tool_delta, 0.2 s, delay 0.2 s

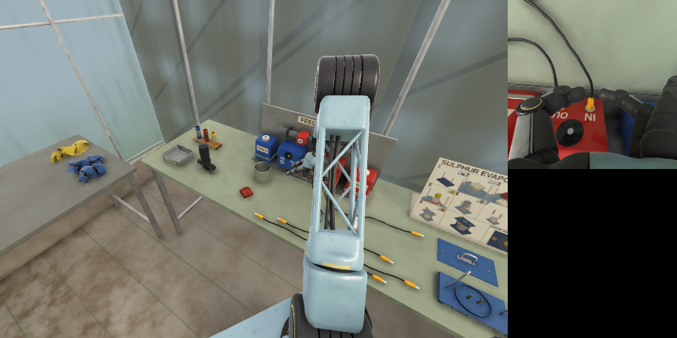R 300 764 800, 5 99 9, -86 0 51, 20, tips 0 -23 158, 30 125 157, 0 20 160, -30 125 157. Base. Head -23 41. Camera 1704, 0 65 76, 100 0 0

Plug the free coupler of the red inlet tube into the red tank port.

R561425474503503540499t500500500i500500500m500500500r500500500
